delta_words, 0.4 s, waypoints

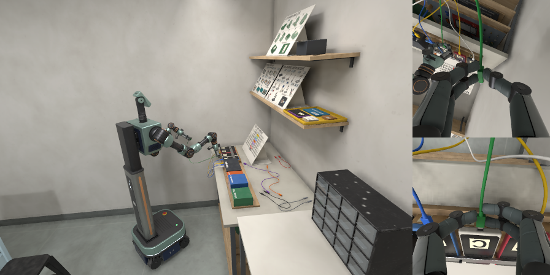R 50 946 1925, 21 98 -2, -14 5 99, 5, tips 0 -13 129, 12 8 130, -12 11 130. L -242 805 2124, 77 64 -7, -18 31 93, 3, tips 0 10 145, 12 -10 146, -12 -10 147. Base. Camera 1800, -3 35 93, 100 8 0

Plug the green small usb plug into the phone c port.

R right 6 away 1 tipaway 1 close 5t500511493i500492496m500490495 L right 0 close 3t500488494i500510496m500512495 B500500500
